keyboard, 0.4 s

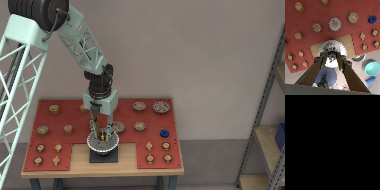R -140 1209 1137, 0 100 0, 93 0 -37, 40. Base. Camera 1343, 2 65 76, 100 -3 0

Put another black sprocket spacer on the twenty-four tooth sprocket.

> f1 z14
